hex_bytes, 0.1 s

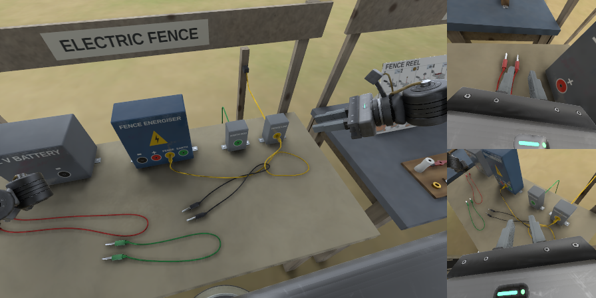R 257 381 409, -75 57 33, 40 0 92, 30. L -667 590 273, -83 55 6, 8 0 100, 30. Base. Camera 679, 0 77 64, 100 0 0

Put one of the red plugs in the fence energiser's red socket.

800800800800800800B917D07FF85B8C0800780BA9800800800
